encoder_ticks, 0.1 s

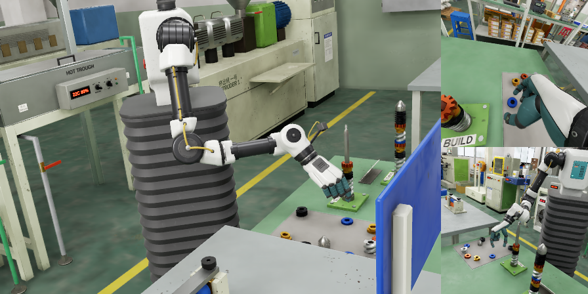R joints -7 22 98 -9 -61 83, 431 -411 80, 33 16 -93, 43 -90 -1, 30, tips 16 15 124, 15 78 125, 7 44 74, -10 40 66, -21 39 60. Torso joints 410. Base. Camera 38 -1714 728, 4 94 -33, 99 -8 -11
1974,2295,3167,1947,1355,2993,30,16,15,124,15,78,125,7,44,74,-10,40,66,-21,39,60,410,0,0,2048

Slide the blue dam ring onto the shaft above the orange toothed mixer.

1971,2299,3098,1900,1386,3090,30,16,15,124,15,78,125,7,44,74,-10,40,66,-21,39,60,410,0,0,2048
